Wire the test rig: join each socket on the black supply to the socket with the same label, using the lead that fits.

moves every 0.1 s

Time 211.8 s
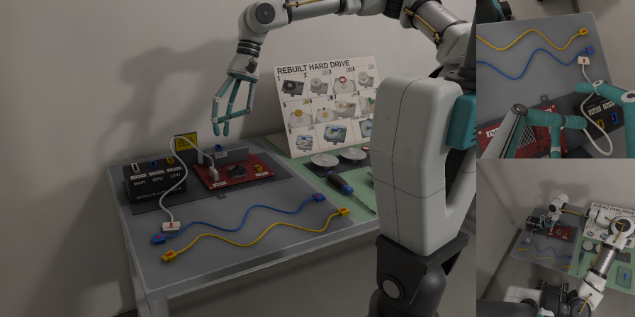C528 R497596475479591464408494539065t500540671i533519700m467519699e602513500

R468506465487528478500
R465512468488528478500e442503482
R464517470489529477500
R463522472491529476500
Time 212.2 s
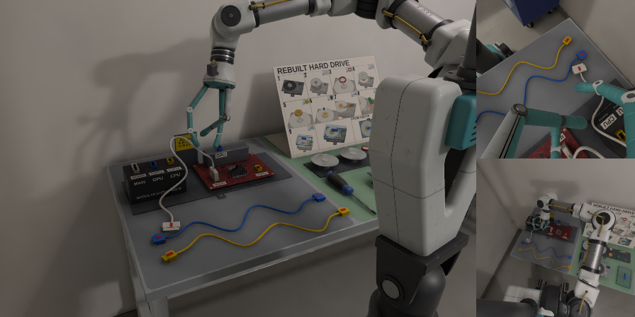C528 R486600464490589455429525566065t500540671i533519700m467519699e582513494

R463526473492528476500
R464531475493526476500e443536477
R465535477494524477500e447542475
R468538479495522479500e452547474
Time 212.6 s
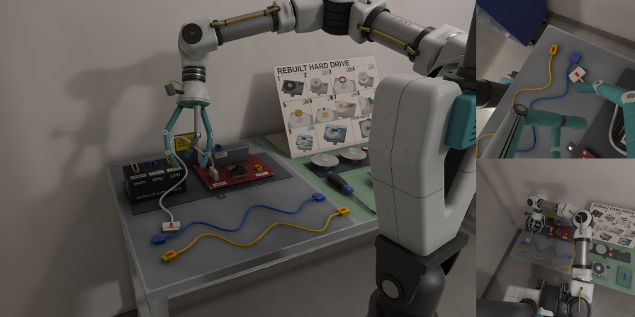C528 R474610455500586449463548580065t500540671i533519700m467519699e562523486

R471539482496519482500e458548473
R474539484498514486500e463546471
R477538486499510491500e468546473
R481536488500505495500e475543475
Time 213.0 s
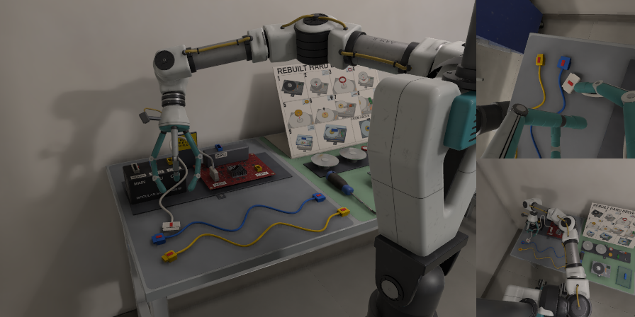C528 R465623450506583445488556582065t500540671i533519700m467519699e548539476

R485532491
R491521494
hold
R499502498
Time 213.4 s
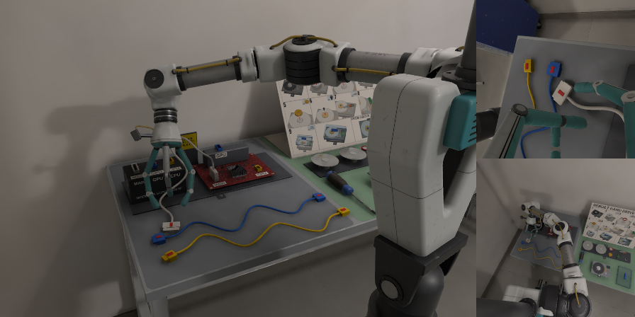C528 R460632447507583444491556582065t500540671i533519700m467519699e543547471

hold
hold
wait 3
R501499500
hold
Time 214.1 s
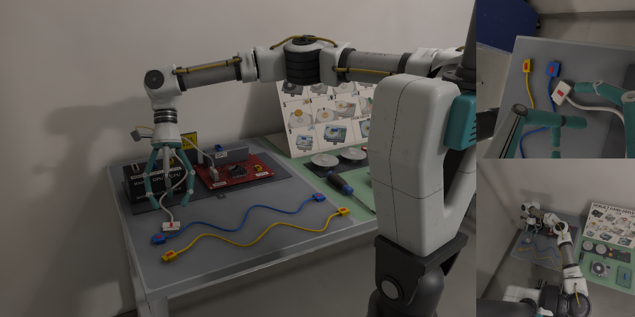C528 R460632448507583445491556582065t500540671i533519700m467519699e543548471

hold
hold
Rt500508490
Rt500511488
Rt500510489
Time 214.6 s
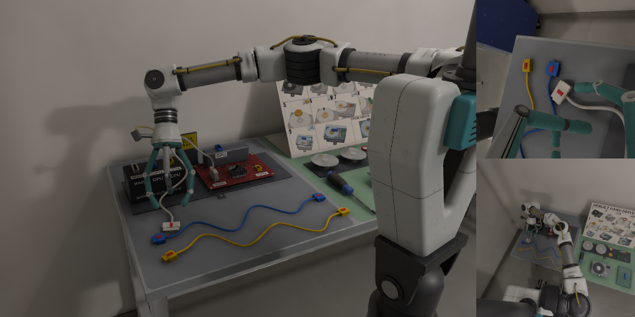C528 R460632448507583444491556582070t500548662i533519700m467519699e543548471

Rt500505492
hold
Rt500501498
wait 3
R502510490501500500500
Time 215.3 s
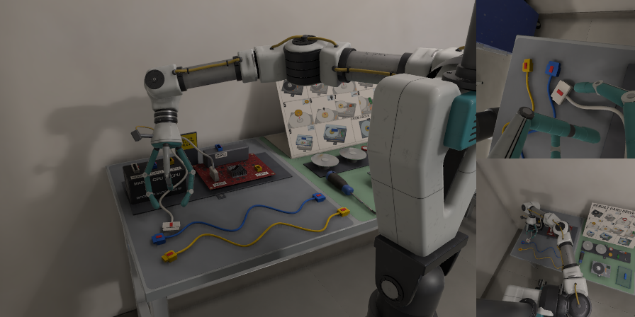C528 R460632448507583444491556582074t500554654i533519700m467519699e543548471

R504521482502500500500
R505528478
R504525481
R502516488
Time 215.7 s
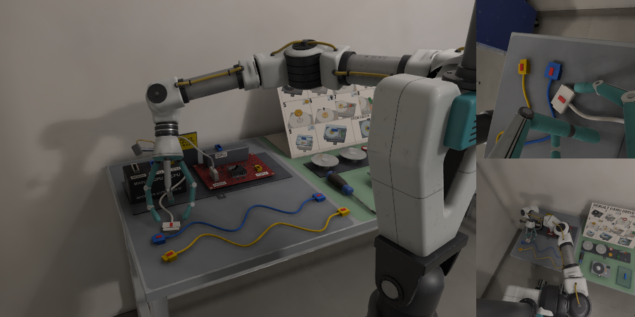C528 R462640442507584446491555583074t500554654i533519700m467519699e544551472

hold
hold
hold
hold
Ri489494499m509495500
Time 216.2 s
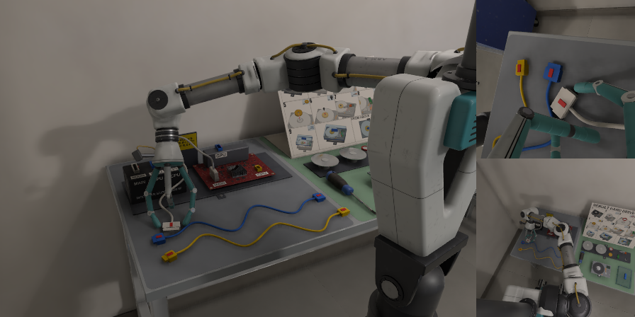C528 R462642441507584446491555583074t500554654i533519700m467519699e544552471

hold
Ri491495500m509495500
Ri493496500m509495500
Ri489495499m510496500
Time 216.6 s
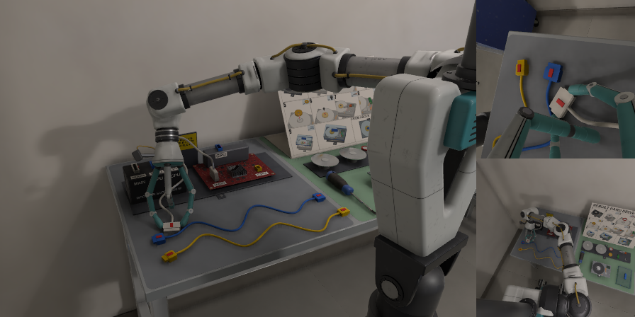C528 R462642441507584446491555583062t500554654i526513701m474514700e544552471

Ri487495498m512496499
Ri483497496m516497497
Ri483499496m518498496
Ri482502496m519500496
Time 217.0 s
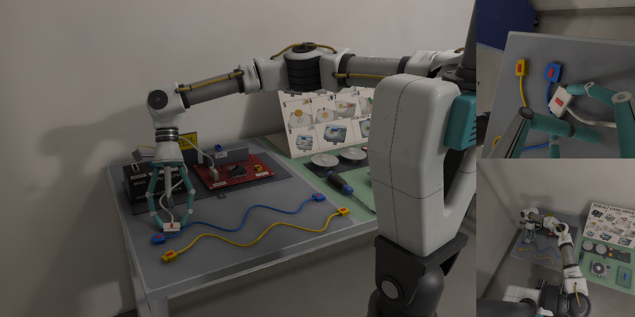C528 R462642441507584446491555583060t500554654i524511701m474513701e544552472

hold
hold
hold
R502486501e501490502
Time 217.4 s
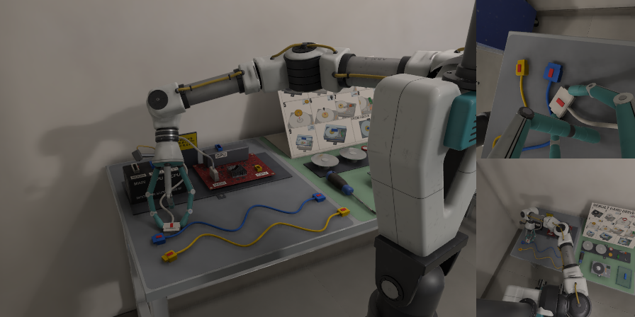C528 R462642441507584446491555583061t500554654i525514701m474514701e544552472

R504473503500499501500
R505466505500495506500
R505469506500491512500
R504473508501487517500
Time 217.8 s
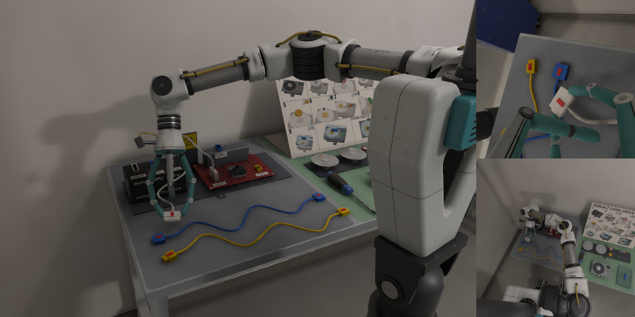C528 R463633443504584446483554583061t500554654i525514701m474514701e548545476

R502475510501484521500
R501475511502482525500e527487525
R500476512503480528500e531491526
R499477514505478529500e531493524
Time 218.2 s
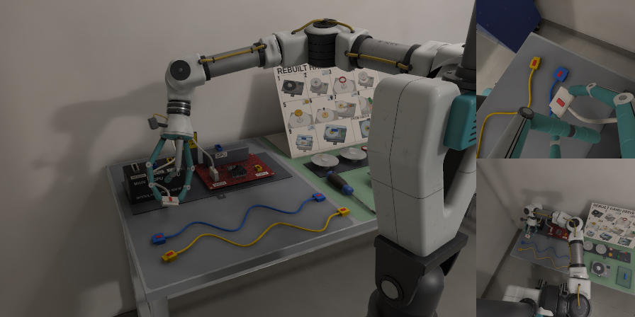C528 R462625447491585448453543577061t500554654i525514701m474514701e558540485

R498479514506478530500
R496482515508478529500
R495484515509478529500
R494486515511478529500
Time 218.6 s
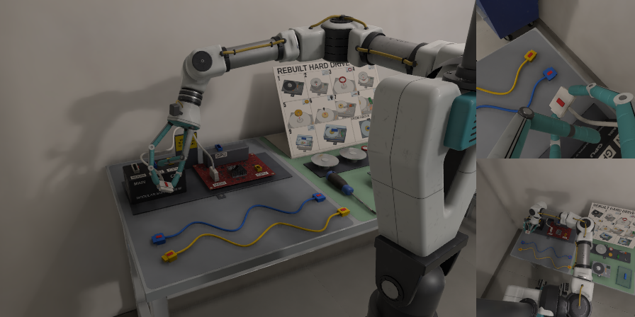C528 R460619453475584451424514563061t500554654i525514701m474514701e569540493

R493488515513478529500
R492490516514479528500e523508512
R491491516515479528500e520507510
R490492517517479527500e520510509
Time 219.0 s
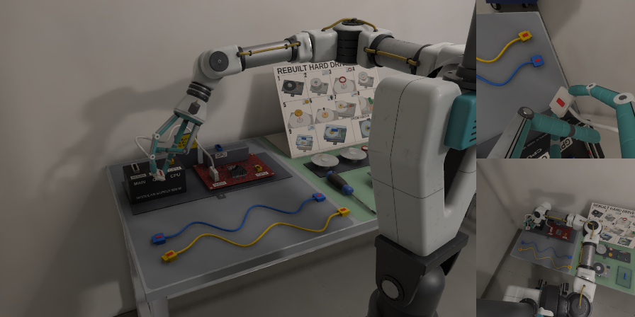C528 R457615459459580456411477541061t500554654i525514701m474514701e577542497

R489493517518480527500e520513509
R488495517520481527500
R487496518520481526500
R486497518521482524500
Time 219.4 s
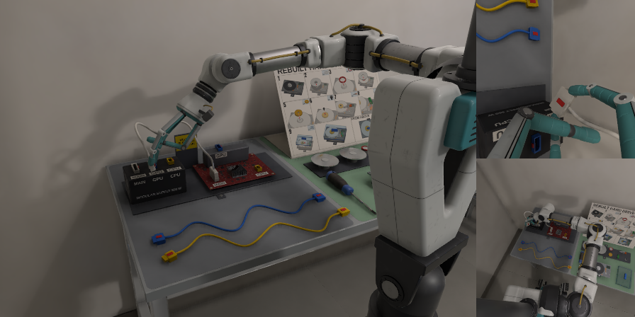C528 R452613466444574462418444511061t500554654i525514701m474514701e583546500

R485498518520484522500
R484500517519487519500e506513501
R484501517517489517500e500511499
R482502519513492512500
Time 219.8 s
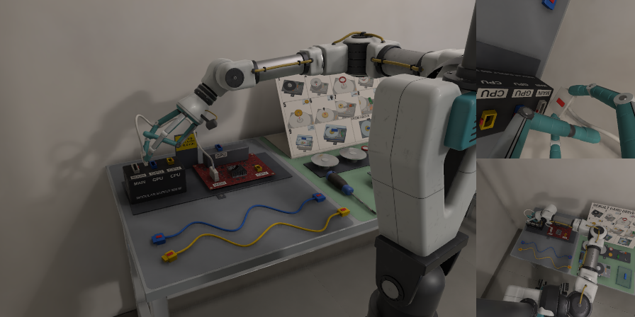C528 R446612473434567467434427482061t500554654i525515701m474514701e585551500

R478503521509495508500
R476505522505498505500
R476506520
R483503514501500501500
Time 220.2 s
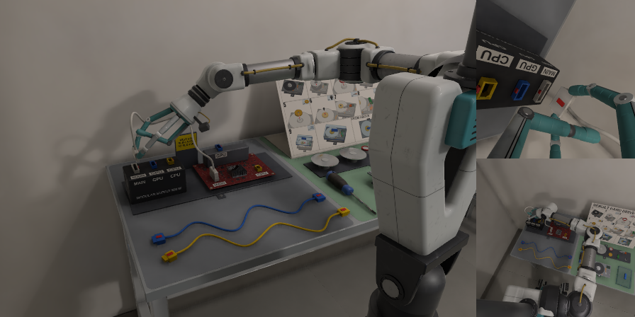C528 R438614481430565469441424473061t500554654i525515701m474514701e580555498

hold
hold
hold
hold
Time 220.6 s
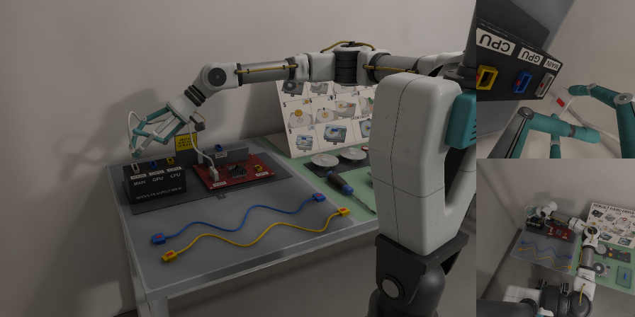C528 R436614483430565469441424473061t500554654i525515701m474514701e578556497

R500504498501500498500
R501509498502499497500
R501513498503498496500
R501514499
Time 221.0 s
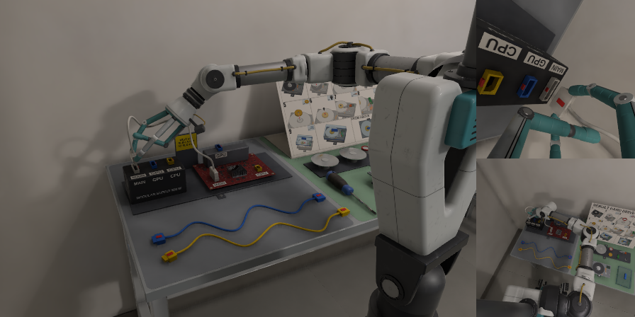C528 R436618483433568470439426471061t500554654i525515701m474514701e576556496

R500511499
R500508498501500499500e496503498
R500505498e497500499
R500504498
